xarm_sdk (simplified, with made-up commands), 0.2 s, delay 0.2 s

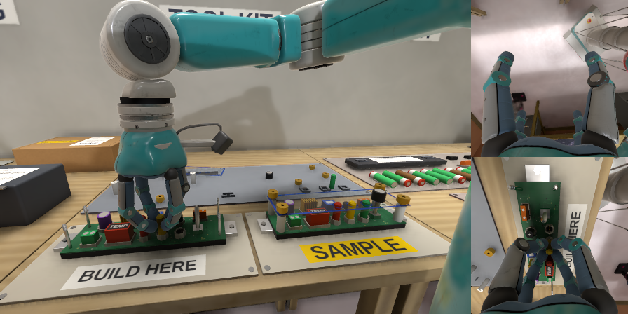R 382 -164 895, 0 0 -100, -12 99 0, 12, tips 0 -12 122, 12 0 121, 0 13 122, -12 0 122. L 311 398 1148, 0 0 -100, 0 -100 0, 126, tips 0 73 123, 73 0 123, 0 -73 123, -73 0 123. Base. Head -46 17. Camera 142 -67 1058, 67 -69 -29, -72 -70 0
right.set_servo_cartesian([381.7, -164.1, 895.2, 179.9, 0.2, -173.3])
right.set_gripper_position(79)
right.move_thumb(0.0, -12.2, 122.0)
right.move_index(12.3, 0.0, 121.3)
right.move_middle(0.0, 12.9, 122.0)
right.move_ring(-12.3, 0.0, 121.9)
left.set_servo_cartesian([311.4, 398.5, 1148.3, -180.0, 0.1, -0.1])
left.set_gripper_position(850)
left.move_thumb(0.0, 72.7, 123.1)
left.move_index(72.8, 0.0, 123.1)
left.move_middle(0.0, -72.8, 123.1)
left.move_ring(-72.8, 0.0, 123.1)
base.move(0.0, 0.0, 0.0)
head.move(-45.8, 17.0)

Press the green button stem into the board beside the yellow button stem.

right.set_servo_cartesian([375.6, -179.6, 938.1, 179.9, 0.2, -173.3])
right.set_gripper_position(123)
right.move_thumb(0.0, -15.2, 123.0)
right.move_index(15.8, 0.0, 123.4)
right.move_middle(0.0, 16.2, 123.0)
right.move_ring(-16.4, 0.0, 123.0)
left.set_servo_cartesian([311.3, 398.4, 1148.3, -180.0, 0.1, -0.1])
